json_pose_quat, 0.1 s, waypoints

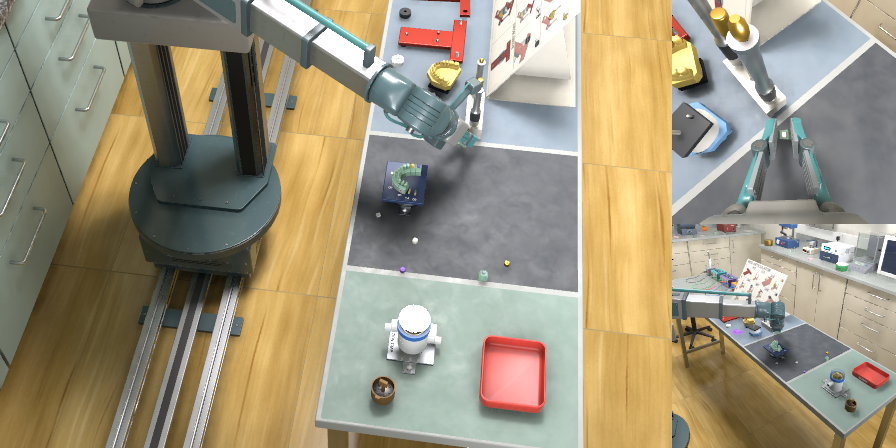R 296 698 903, -49 39 -78, 63 78 0, 17. Base. Camera 1635 642 2367, -59 -10 -80, -15 99 -1
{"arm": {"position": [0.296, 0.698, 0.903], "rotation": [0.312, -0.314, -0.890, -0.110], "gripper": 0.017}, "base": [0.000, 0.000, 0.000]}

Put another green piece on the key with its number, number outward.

{"arm": {"position": [0.322, 0.683, 0.932], "rotation": [0.281, -0.395, -0.866, -0.121], "gripper": 0.016}, "base": [-0.001, 0.000, 0.000]}
